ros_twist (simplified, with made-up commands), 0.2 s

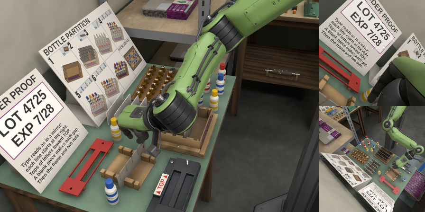R 300 -572 122, -29 -17 -94, -9 -97 21, 3, tips 15 34 124, 16 61 126, 6 43 74, -10 40 66. Base. Camera 794 -244 688, -70 -35 -62, -41 91 -5

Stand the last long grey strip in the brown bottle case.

twist: {linear: {x: 0.055, y: -0.025, z: 0.002}, angular: {x: 0.06, y: -0.03, z: -0.02}}
gripper: {position: 0.004}
thumb: {thumb_x: 0.000, thumb_y: 0.000, thumb_z: 0.000}
index: {index_x: 0.000, index_y: 0.000, index_z: 0.000}
middle: {middle_x: 0.000, middle_y: 0.000, middle_z: 0.000}
ring: {ring_x: 0.000, ring_y: 0.000, ring_z: 0.000}
cmd_vel: {linear: {x: 0.000, y: 0.000}, angular: {z: 0.00}}
